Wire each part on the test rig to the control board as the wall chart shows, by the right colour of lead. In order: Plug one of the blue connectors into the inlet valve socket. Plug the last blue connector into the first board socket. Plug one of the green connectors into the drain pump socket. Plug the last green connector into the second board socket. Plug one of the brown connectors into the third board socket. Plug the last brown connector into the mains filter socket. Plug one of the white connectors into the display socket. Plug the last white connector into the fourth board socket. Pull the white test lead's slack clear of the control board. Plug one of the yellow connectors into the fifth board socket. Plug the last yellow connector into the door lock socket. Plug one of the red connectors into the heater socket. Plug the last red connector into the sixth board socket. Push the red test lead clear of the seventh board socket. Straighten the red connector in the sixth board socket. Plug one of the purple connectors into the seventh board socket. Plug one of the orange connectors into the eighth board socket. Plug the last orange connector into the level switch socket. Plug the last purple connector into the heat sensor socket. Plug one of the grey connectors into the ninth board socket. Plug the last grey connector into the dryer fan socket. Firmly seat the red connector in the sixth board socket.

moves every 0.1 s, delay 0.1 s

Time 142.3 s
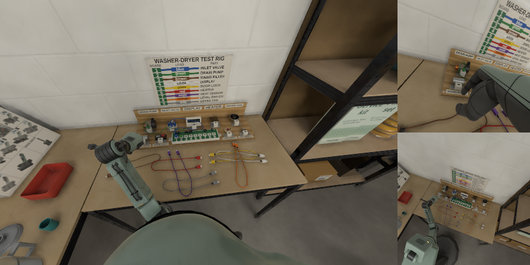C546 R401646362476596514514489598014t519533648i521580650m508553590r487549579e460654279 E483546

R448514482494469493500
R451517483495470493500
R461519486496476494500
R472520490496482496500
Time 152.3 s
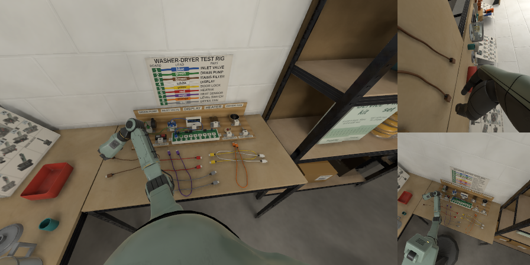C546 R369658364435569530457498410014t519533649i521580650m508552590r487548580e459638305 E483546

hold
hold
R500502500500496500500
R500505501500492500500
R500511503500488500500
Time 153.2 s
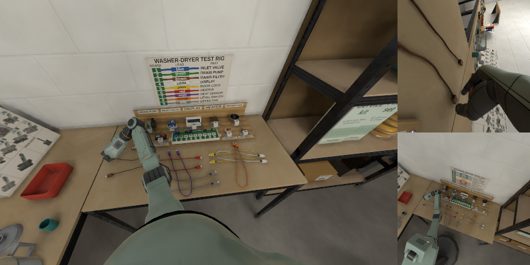C546 R368665364430569517475498403014t519533649i521580650m508552590r487548580e456630312 E483546

R499508500
R499504500
hold
hold
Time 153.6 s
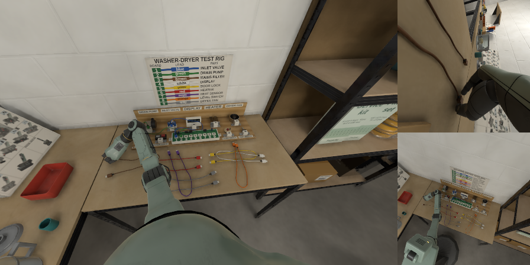C546 R368668365430569517475498403014t519533649i521580650m508552590r487548580e455630312 E483546

R501500500t500501500i500498500
Rt501508498i501492498m500500498r500500499
Rt500501500i500498500m500501500r500500501
Rt500503500i500497500m500500501r500500501
Ri500498501m500500501
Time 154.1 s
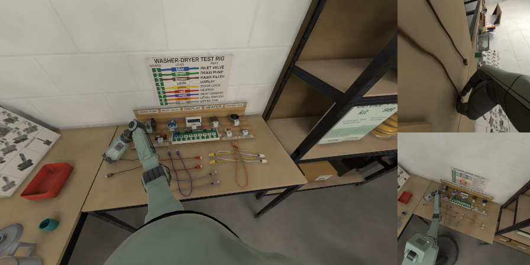C546 R368668365430569517475498403009t520536648i521575650m508553589r487548580e455630312 E483546

Rt500503500i500496500
Rt500503500i501494500
Rt500503501i501494500
Rt500500501i501496500
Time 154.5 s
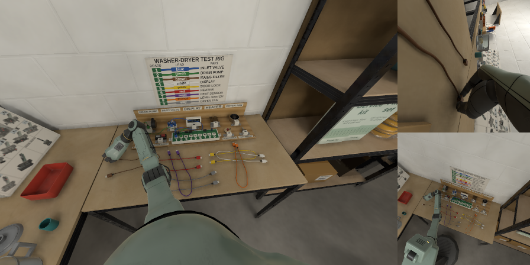C546 R368668365430569517475498403005t520539648i521572651m508552590r487548580e455630312 E483546

Rt501508497i502490496m500500498r500500498
Rt502518493i503482492m500500496r500500496
Rt503525490i504476489
Ri504477491m500500496r500500496
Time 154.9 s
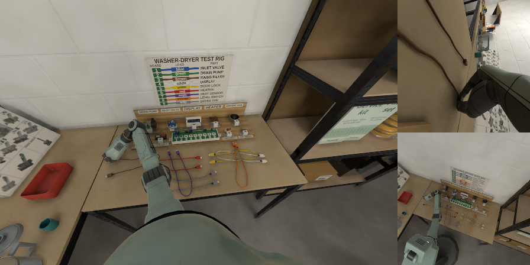C546 R368668365430569517475498403002t520540648i522569650m508552587r487548577e455630312 E483546

Rt502516495i503484494m500500496r500500497
Rt501509498i501490497m500500496r500500497
Rt501511497i501487496m500500496r500501497
Rt501510497i501489496m500500496r500501497
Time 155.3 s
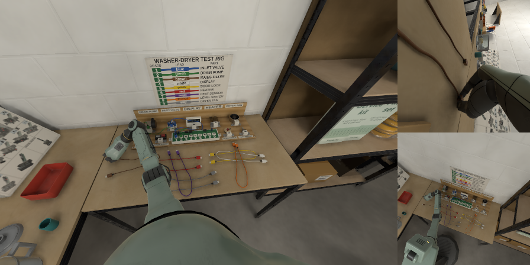C546 R368668365430569517475498403002t519540648i521570650m508553582r487548573e455630312 E483546

Rt502511497r500501497
R499493500t502510497i502490497m500500497r500501497
R499480500m500501497r500501497
R500465501r500501498
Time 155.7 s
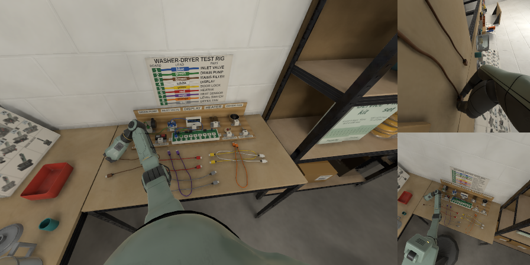C546 R368666365430569517475498403003t520540648i522570650m508553578r487550569e455630312 E483546

R501452502r500502499
R505448509501501501500t501511497i501488496
R512451521503503502500t502514496i502486495
R520458530505505503500t502516495i503484494
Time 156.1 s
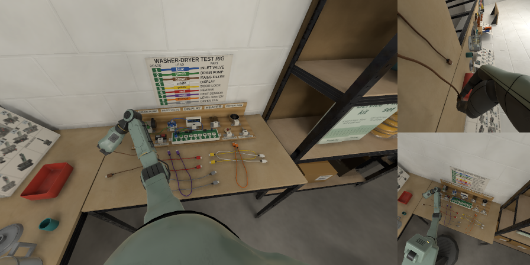C546 R369646368430569519473500404003t520540648i521570650m508554576r487552568e455625316 E483546

R524462535506506504500t502514496i503485495r500500499
R528467536506508503500t501511497i501489496
R532470537504511500500t501510498i500490497
R536475536501515497500t502511497i501489496
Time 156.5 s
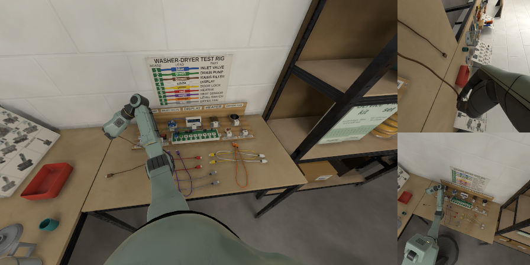C546 R381629384430564533462506408003t520540648i522570650m508554576r487552567e462620323 E483546

R539479535498519494500t502510497i502490497
R541483532495523493500t502511496i502489496
R543485530493526492500t501510497i501490497
R545489528490529492500
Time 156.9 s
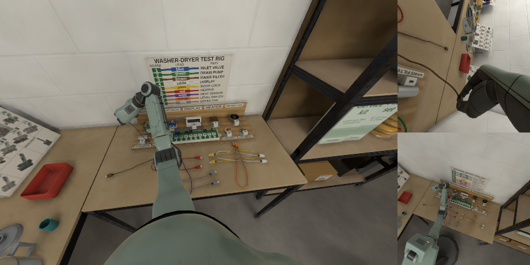C546 R399621399449571548437507423003t520540648i522570650m508554576r487552567e469617328 E483546

R545492525488531493500t502512497i502488496
R543495521487533494500t502515496i502485495
R540497517487534496500t502517494i503482493
R537499513488534497500t503519493i504480492
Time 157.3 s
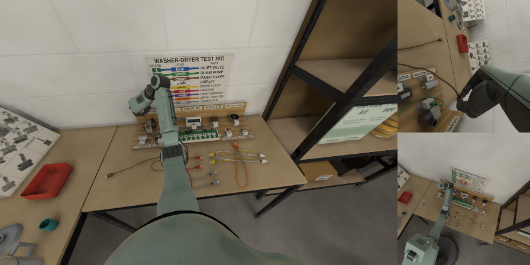C546 R420618410481585550408503460002t520541648i521570650m508554576r487552567e475616330 E483546

R534501510488534498500t503522492i504478491
R531502508488534500500t503523492i504477490
R530503507488535501500
R528504506489535502500
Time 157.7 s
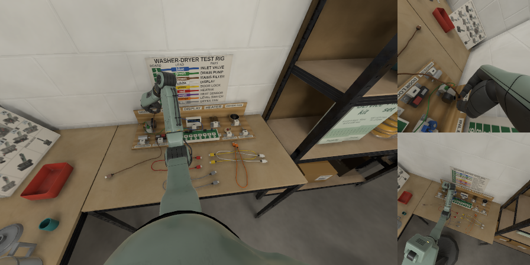C546 R436619414505593536401501511002t520541648i522569650m508554576r487552567e478618330 E483546

R526504505490535503500
R524503504492535504500
R523503503493535505500
R523504503494535506500
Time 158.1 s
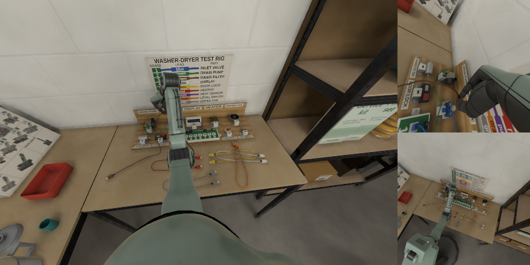C546 R448621415513598516420500560002t520541648i522569650m508554576r487552567e480620328 E483546

R522503503495535507500
R522502504496535508500
R521502503498535508500
R521502503500535509500
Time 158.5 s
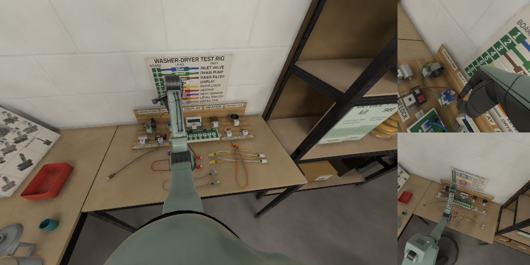C546 R458622417505600503463499593002t520541648i522569650m508554576r487552567e481624326 E483546

R521501503501534509500
R522501502502534509500
R523500502503535510500
R523500501505534511500
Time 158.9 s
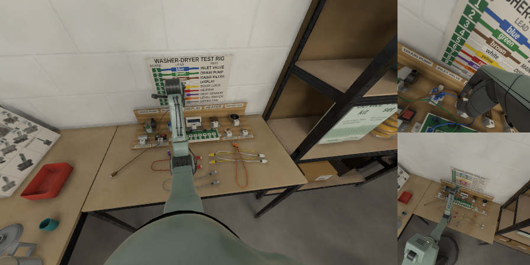C546 R467622418492599506516496599002t520541648i522569650m508554576r487552567e482628323 E483546

R522501500506533511500
R522501498508533510500
R522501496509534510500
R521502493510533511500
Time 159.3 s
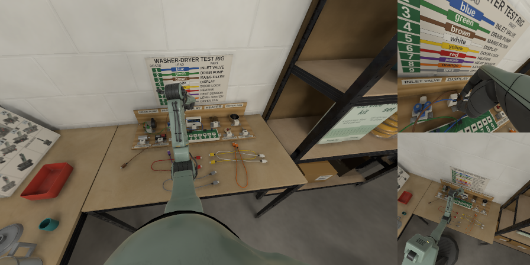C546 R477622418482595524564493577002t520541648i522569650m508554576r487552567e482633319 E483546

R519504491512532511500
R518506487513532511500
R516509482514531510500
R511514476516530510500
